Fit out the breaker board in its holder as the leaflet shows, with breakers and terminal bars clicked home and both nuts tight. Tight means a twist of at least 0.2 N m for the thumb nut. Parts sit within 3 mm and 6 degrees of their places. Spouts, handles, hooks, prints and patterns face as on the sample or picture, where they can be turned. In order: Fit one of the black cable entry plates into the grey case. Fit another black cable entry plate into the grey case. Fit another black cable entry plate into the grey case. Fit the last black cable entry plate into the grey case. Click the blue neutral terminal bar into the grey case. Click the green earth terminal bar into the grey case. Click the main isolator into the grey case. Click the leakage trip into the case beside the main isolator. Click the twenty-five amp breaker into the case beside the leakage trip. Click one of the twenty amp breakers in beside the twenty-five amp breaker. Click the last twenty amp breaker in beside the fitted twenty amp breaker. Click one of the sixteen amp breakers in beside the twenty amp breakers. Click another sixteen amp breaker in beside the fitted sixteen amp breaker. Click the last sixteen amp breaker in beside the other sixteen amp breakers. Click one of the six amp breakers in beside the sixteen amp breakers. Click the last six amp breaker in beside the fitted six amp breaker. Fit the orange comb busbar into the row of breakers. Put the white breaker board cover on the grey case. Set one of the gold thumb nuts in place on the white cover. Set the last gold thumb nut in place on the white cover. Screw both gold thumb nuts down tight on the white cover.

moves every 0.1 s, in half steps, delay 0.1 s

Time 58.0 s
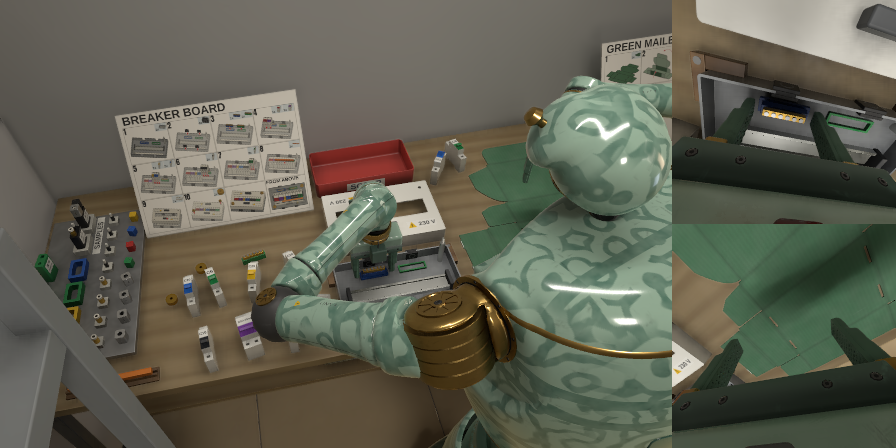C548 R611705458500600499598500479110e684654452 L511736424501600501598499520070e468685365

L481448502500498500500
L446416511500496500500
L409406518498494499500
L381426524498492499500
L368460524500488500500
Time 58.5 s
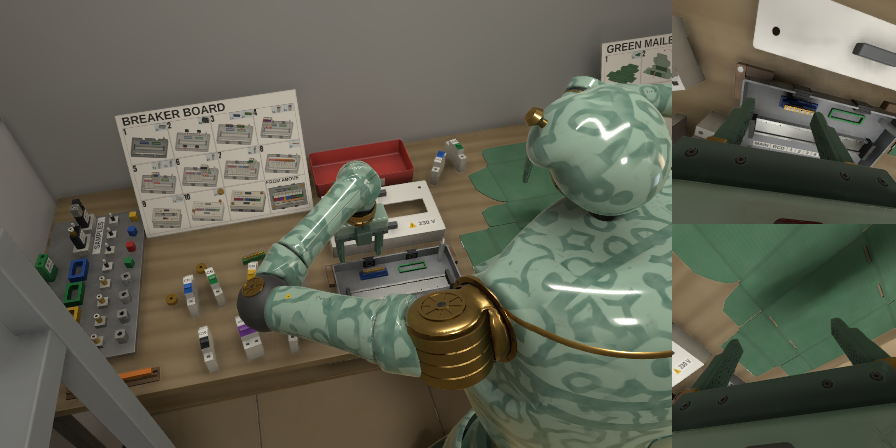C548 R611705458500600499598500479110e684654452 L501721426501600500597499522070e462675365

L362486526500486500500
L361496525499484502500
L362500526501486503500
L362504526501488503500
L372528524501490503500
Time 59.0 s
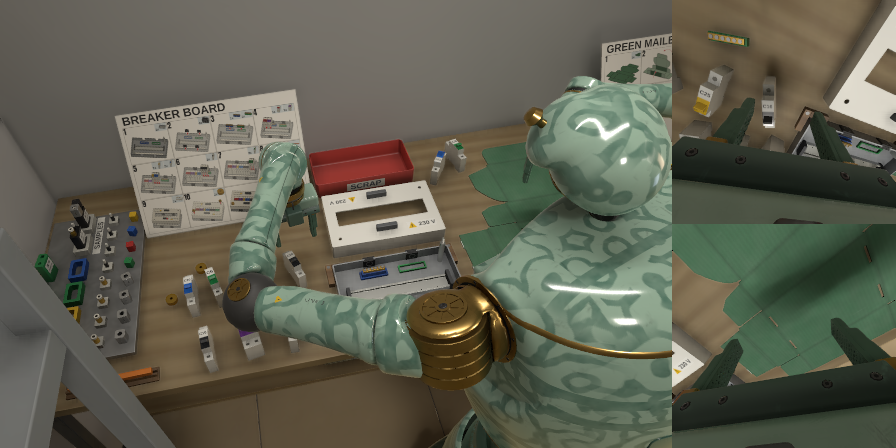C548 R611705458500600499598500479110e684654452 L462716435502600500594498535070e460670363

L390552520501492503500
L429564512
L464560505
L488538501
hold
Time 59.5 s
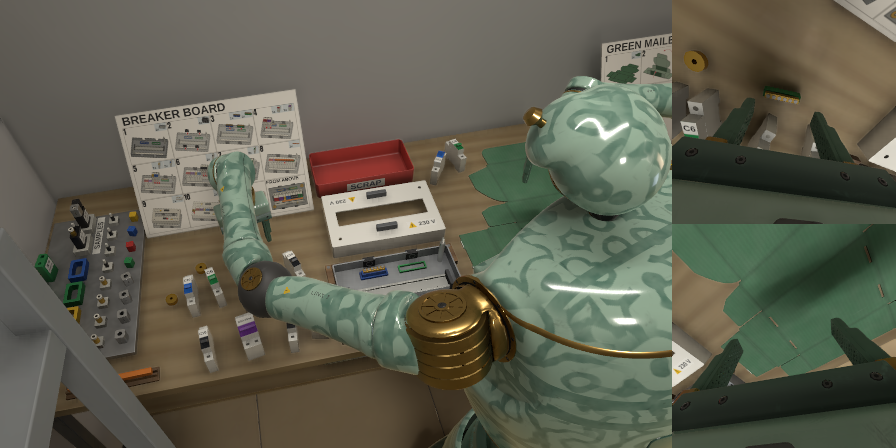C548 R611705458500600499598500479110e684654452 L442727438502600500592498539070e464673370

hold
hold
hold
L500500500
L500504500
L502510501500502500500
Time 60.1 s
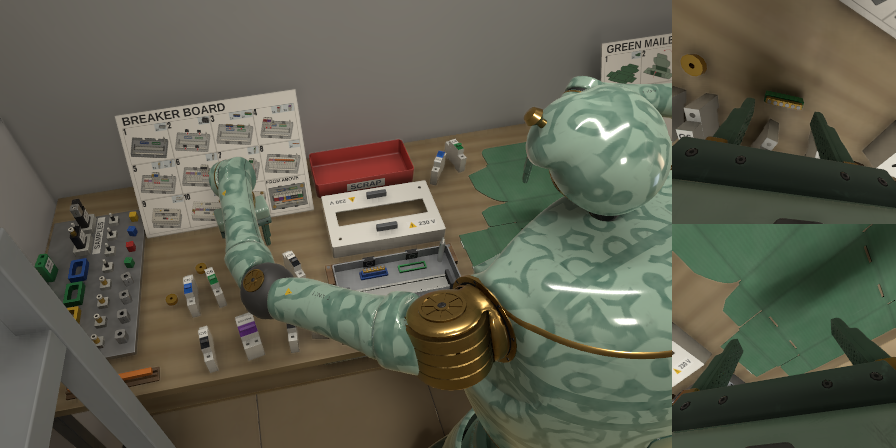C548 R611705458500600499598500479110e684654452 L441729438501600501592499539070e465674370

L500522500
L500532500
L501534498
L501528498
L500518500
